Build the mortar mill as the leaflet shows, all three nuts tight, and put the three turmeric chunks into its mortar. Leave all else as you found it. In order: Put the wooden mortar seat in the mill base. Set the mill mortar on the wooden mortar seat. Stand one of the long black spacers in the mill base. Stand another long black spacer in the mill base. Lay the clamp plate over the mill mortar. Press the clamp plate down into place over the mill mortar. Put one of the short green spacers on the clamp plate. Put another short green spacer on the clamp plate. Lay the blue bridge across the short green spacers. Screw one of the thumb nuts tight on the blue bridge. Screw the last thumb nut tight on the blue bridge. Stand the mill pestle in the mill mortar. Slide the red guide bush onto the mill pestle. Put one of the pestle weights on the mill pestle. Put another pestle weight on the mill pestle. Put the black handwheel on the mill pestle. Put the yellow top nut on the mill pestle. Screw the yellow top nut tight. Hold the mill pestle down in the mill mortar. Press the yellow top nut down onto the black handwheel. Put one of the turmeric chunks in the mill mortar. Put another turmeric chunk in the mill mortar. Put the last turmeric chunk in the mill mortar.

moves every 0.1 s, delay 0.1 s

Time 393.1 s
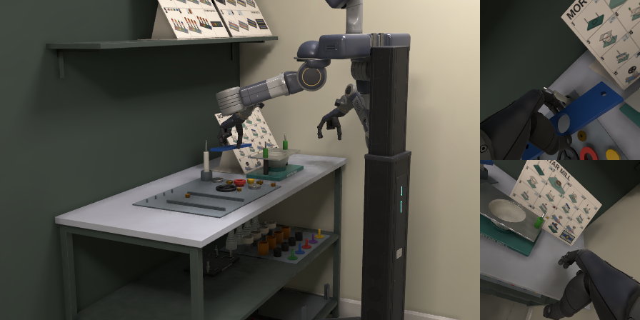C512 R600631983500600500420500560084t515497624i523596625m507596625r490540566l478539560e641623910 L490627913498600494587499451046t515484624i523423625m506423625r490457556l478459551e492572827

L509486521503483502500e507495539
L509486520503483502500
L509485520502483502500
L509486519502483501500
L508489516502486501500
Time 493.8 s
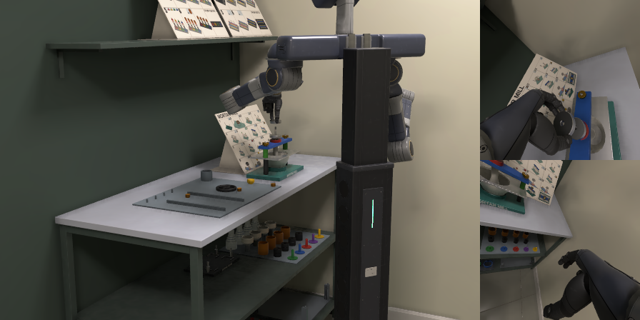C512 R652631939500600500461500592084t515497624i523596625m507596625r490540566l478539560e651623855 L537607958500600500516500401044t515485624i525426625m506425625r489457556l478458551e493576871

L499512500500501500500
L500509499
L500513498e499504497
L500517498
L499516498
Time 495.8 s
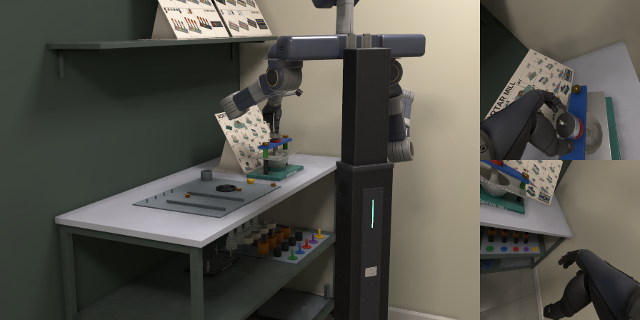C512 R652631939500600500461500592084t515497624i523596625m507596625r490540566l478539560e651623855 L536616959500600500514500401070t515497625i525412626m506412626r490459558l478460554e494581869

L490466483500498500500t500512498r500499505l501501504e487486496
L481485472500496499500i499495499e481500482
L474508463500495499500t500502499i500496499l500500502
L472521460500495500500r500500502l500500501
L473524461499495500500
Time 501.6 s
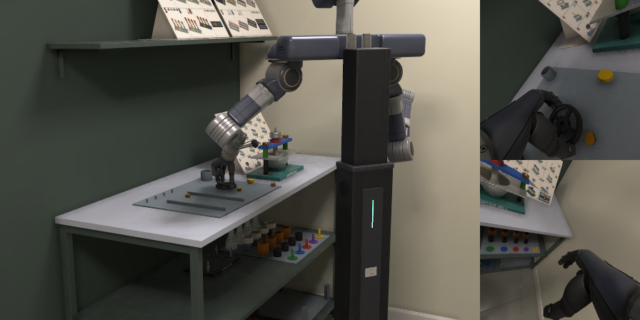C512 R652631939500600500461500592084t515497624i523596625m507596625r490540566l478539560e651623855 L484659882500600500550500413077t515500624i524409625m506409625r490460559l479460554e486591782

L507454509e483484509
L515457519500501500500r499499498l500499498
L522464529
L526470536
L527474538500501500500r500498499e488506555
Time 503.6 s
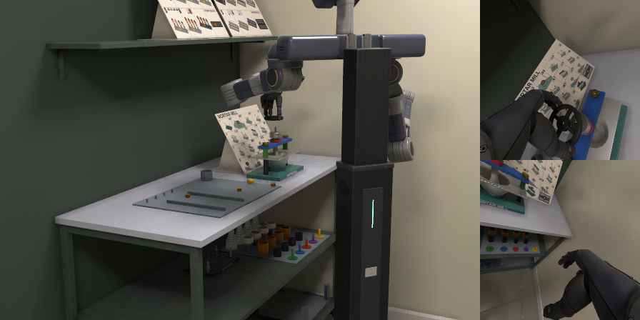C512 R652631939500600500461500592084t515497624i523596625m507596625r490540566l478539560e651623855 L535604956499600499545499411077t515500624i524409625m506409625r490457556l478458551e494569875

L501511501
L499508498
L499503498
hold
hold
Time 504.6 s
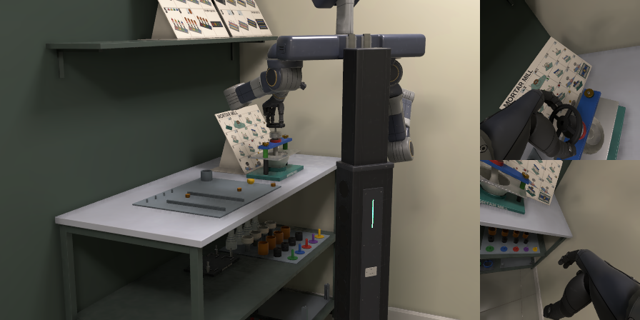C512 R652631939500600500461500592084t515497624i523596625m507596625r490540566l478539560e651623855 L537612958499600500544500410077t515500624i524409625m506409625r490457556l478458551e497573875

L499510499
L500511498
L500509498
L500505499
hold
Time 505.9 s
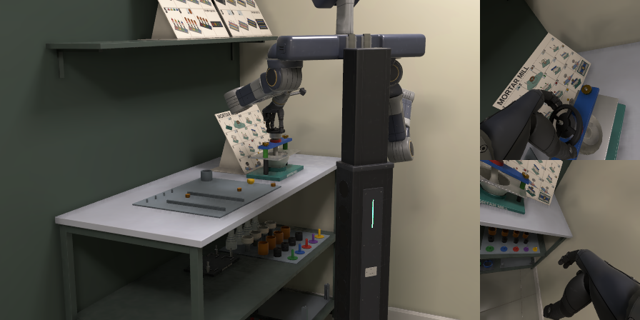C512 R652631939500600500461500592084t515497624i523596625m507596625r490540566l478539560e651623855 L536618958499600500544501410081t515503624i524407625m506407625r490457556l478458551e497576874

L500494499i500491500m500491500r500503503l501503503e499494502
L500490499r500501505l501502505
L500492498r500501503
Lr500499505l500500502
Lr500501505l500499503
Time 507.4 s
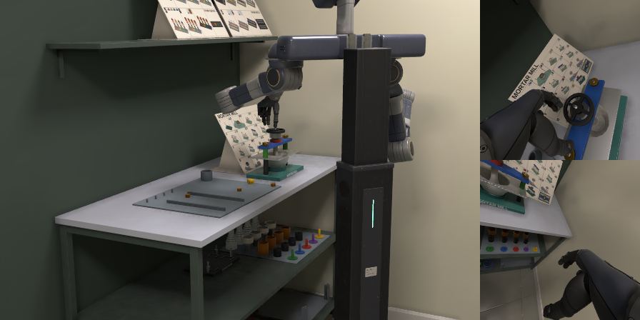C512 R652631939499600500461500592084t515497624i523596625m507596625r490540566l478539560e651623855 L530611946499600501542501409064t515492624i524413626m506414625r490460566l478461559e487576865

L475519455499503499500t501495500i500502500m500503500r500500499
L476520456500502500500t500499500i500503500m500501500r499500500e481515449
L476521456500502500500t500495500m500503500r500500499
L478526459499503500500t500502500m499500500r500500501
L481533464499503500500m499500500
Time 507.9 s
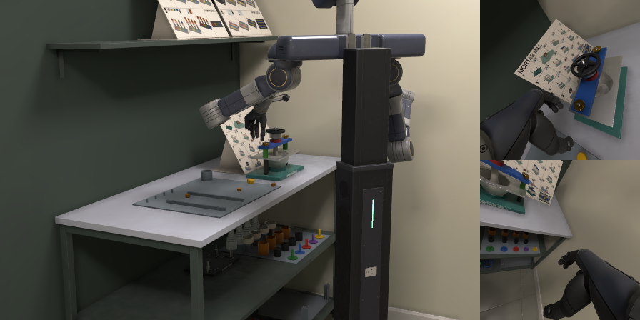C512 R652631939500600500461500592084t515497624i523596625m507596625r490540566l478539560e651623855 L516622921500600501538501407058t515489625i524416626m506416625r490460566l478461559e475586837

L485539471m500499500e502513455
L490545480500501500500t500501500e506511466
L495546489e509512478
L498541495
L500531498
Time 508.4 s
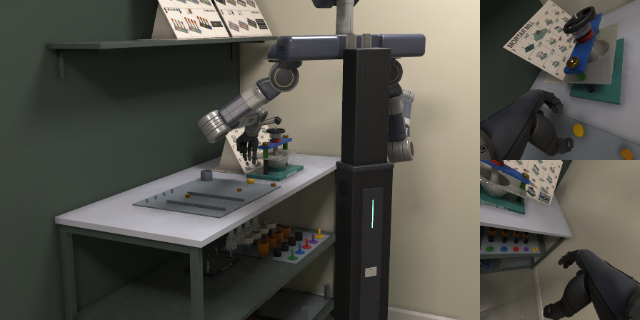C512 R652631939500600500461500592084t515497624i523596625m507596625r490540566l478539560e651623855 L509644908500600501534501406059t515490625i524416626m506416625r490460567l478461559e478594814

L500520499
L500511499r500500499
L500505499
hold
hold
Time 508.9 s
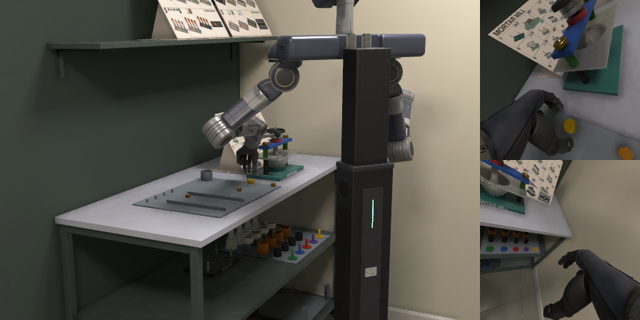C512 R652631939500600500461500592084t515497624i523596625m507596625r490540566l478539560e651623855 L509655907500600500534500406060t515490625i524416626m506416625r490460566l478461559e481597812

hold
L501504499t500496500i500504500m500505500
L501510498
L500512498t500495500i500505500m500505500
L500512499t500496500i500505500m500505500
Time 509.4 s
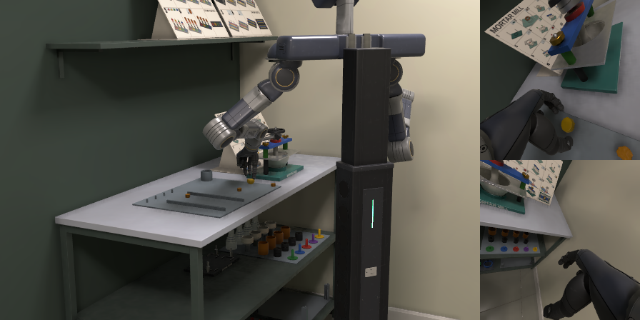C512 R652631939500600500461500592084t515497624i523596625m507596625r490540566l478539560e651623855 L509658907500600500534500406053t515487625i524419626m506420625r490460566l478461559e481598812

L500511499t500496500i500505500m500505500
L500508499t500496500i500506500m500505500
L500505499t500496500i500506500m500505500
L501503499499501500500t500496500i500506500m500505500
Lt500495500i500506500m500505500
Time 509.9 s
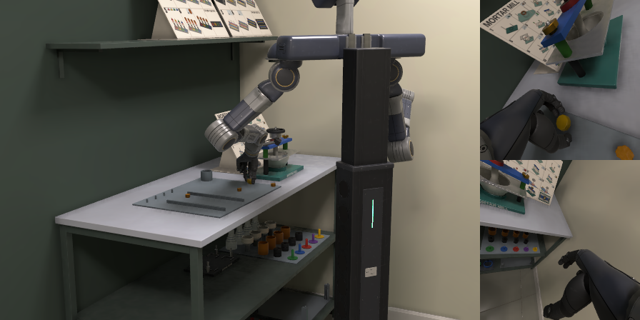C512 R652631939500600500461500592084t515497624i523596625m507596625r490540566l478539560e651623855 L509663907500600500534500406039t515481625i524428626m506428625r490460566l478461559e483600811

L500500499500500500500t500495500i500506500m500505500
Lt500495500i500506500m500505500
Lt500495500i500506500m500505500
Lt500499500i500501500m500505500
Lt500495499i500503499m500502499
Lt501486497i499507498m500505498r500499498l501500499
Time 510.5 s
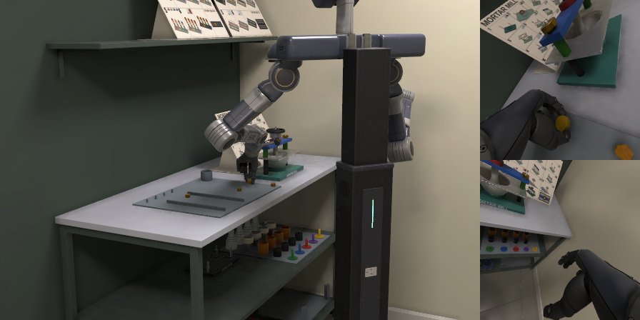C512 R652631939500600500461500592084t515497624i523596625m507596625r490540566l478539560e651623855 L509663907500600500534500406027t515477625i524435626m506435626r490460566l478461559e483600812

Lt502479494i498510497m500507496r500500497l501500497
Lt501483495i499508497m500506497r500500497
Lt501483496i499510497m500508497r500500497
L500497500r500500497l501500498
L500487499l501499498
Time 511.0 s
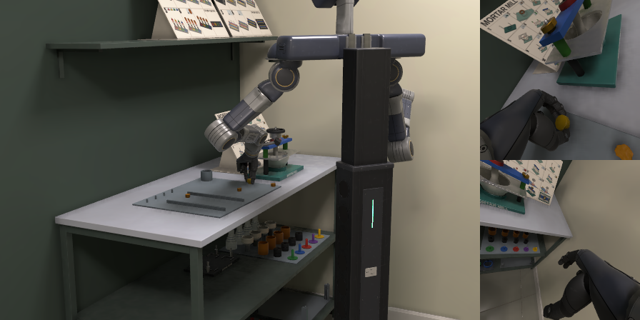C512 R652631939500600500461500592084t515497624i523596625m507596625r490540566l478539560e651623855 L509663907500600500534500406025t515474624i524436625m506435625r490460562l479461556e483600812

L500475499t502482495m499509497r500500497l500499498e491491502
L500463499i498510497l500500498e488487504
L501454500t503481495r500499497l500500498e487484506
L501450500t503480494i497511497l500499498e488484509
L502451502500498500500t503478493i497512496m500510496l500499498e489485514
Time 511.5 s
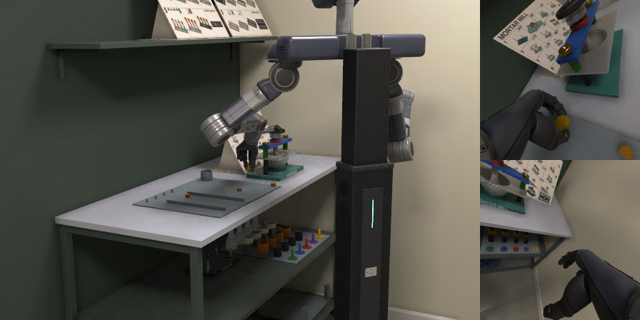C512 R652631939500600500461500592084t515497624i523596625m507596625r490540566l478539560e651623855 L508647907500600500534500406024t515475624i525436625m506435625r490460559l479460553e478595813

L505452507500494500500t502477493r500499499e492488526
L509455514500491500500l500499499e496490539
L512462521500487500500r499499499e501491550
L514470525499484500500
L516478526500483500500
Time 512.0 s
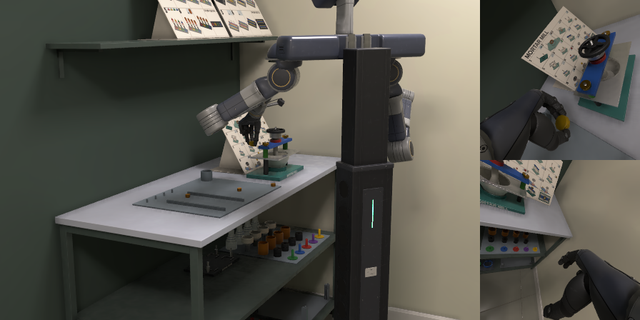C512 R652631939500600500461500592084t515497624i523596625m507596625r490540566l478539560e651623855 L512622913500600500547500412024t515474624i524436626m506435625r490458557l478458551e475588830

L516484526500483500500
L515488527500482500500
L516490527500482500500
L516491526500483501500e525487542
L515491526500483501500e526486538
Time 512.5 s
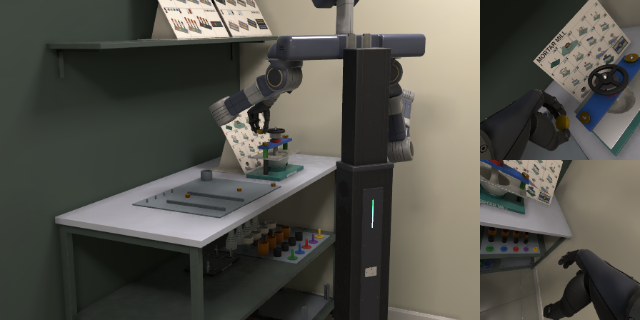C512 R652631939500600500461500592084t515497624i523596625m507596625r490540566l478539560e651623855 L520614929501600499574499432024t515474624i524436626m506435625r490458556l478458551e486584858

L515491526501483500500e529487535
L515491526501483500500
L515490526500483500500
L515490526500483500500
L515491525501483500500
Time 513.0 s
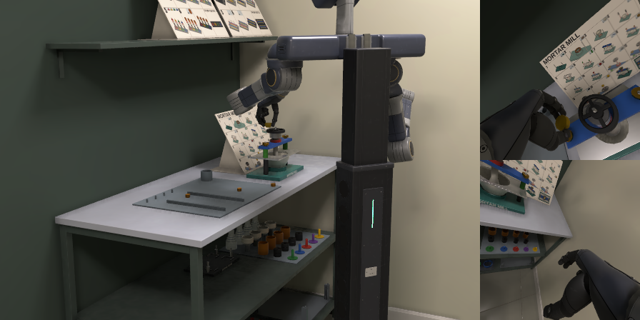C512 R652631939500600500461500592084t515497624i523596625m507596625r490540566l478539560e651623855 L529609944501600499592499460024t515474624i524436626m506435625r490458556l478458551e502576877

L514491524501483500500
L511492521501486500500
L509495516501489500500
L504502508501494500500
L501507502500498500500
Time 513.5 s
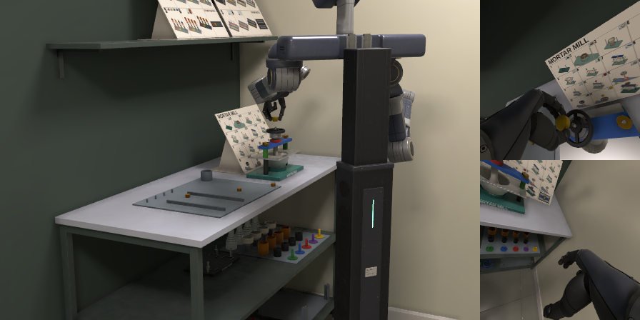C512 R652631939500600500461500592084t515497624i523596625m507596625r490540566l478539560e651623855 L536605957501600500599499488024t515474624i524436626m506435625r490458556l478458551e522567888

L499506499
hold
L499500498501500500500
hold
hold
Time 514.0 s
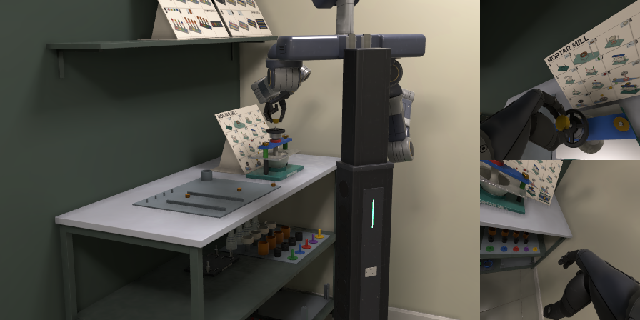C512 R652631939500600500461500592084t515497624i523596625m507596625r490540566l478539560e651623855 L537607958501600500599499490024t515474624i524436626m506435625r490458556l478458551e524568889

hold
hold
L498500498
hold
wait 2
L499505498t502470489i498517494m499514494r500499499
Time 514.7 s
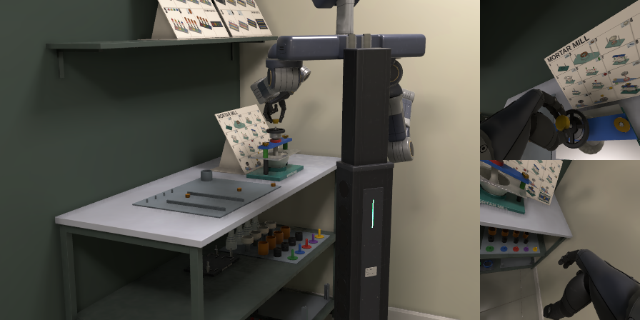C512 R652631939500600500461500592084t515497624i523596625m507596625r490540566l478539560e651623855 L536607958501600500599499490024t515474624i524436626m506435625r490458556l478458551e523568889

L499511497t503468488i498518494m499515493
L499511498
L499507499t504468488m500516493
L500506498
L500506498
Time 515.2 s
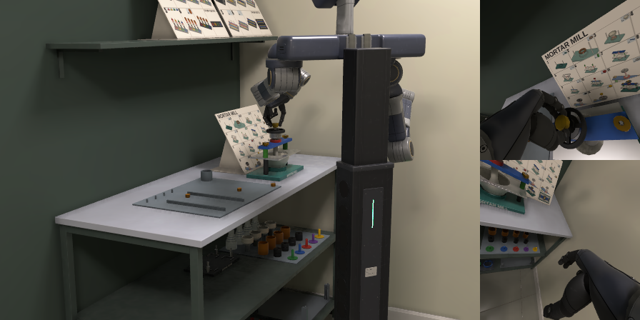C512 R652631939500600500461500592084t515497624i523596625m507596625r490540566l478539560e651623855 L536612958501600500599499490023t515474624i525437626m505436625r490457556l478458551e523570888

L499504498
L499502498500504500500e496499500
L499502499500522500500e477505493
L499502499500542500500
L498503498499551499500
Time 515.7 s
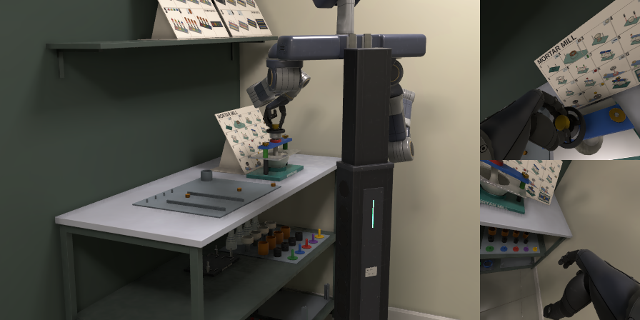C512 R652631939499600500461500592084t515497624i523596625m507596625r490540566l478539560e651623855 L536613958500600500595500467023t515474624i525437626m506436625r490457556l478458551e519572886

L499503498499553499500e454509475
L499503498499553500500
L500503498500553500500
L500503498500552500500m500514494e470505475
L499502498500551500500e476498481
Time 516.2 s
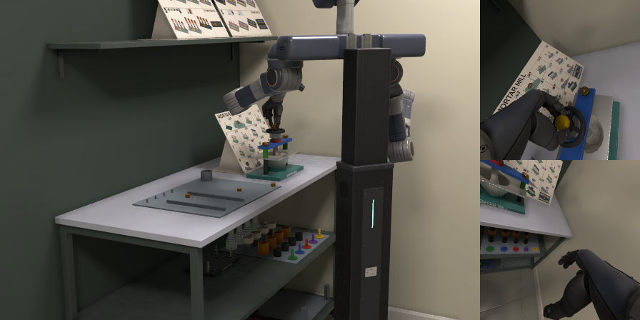C512 R652631939499600500461500592084t515497624i523596625m507596625r490540566l478539560e651623855 L536614958500600499524499403023t516474624i526437625m505436625r490457556l478458551e496577873

L499502498500549499500
L499502498500546499500e493497495
L499502498500544500500
L498502499500544500500i495518493
L498502499499545500500
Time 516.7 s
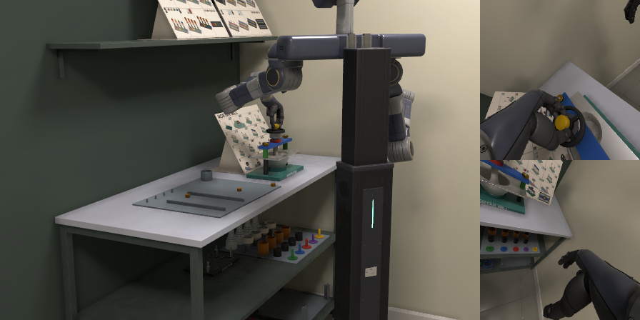C512 R652631939500600500461500592084t515497624i523596625m507596625r490540566l478539560e651623855 L536614958499600499440498420023t517474624i526437626m505436625r490457556l478458551e490575868

L498503499499544500500
L498503499500543500500
L498502498500531499500t500468487
L498502498500514499500
hold
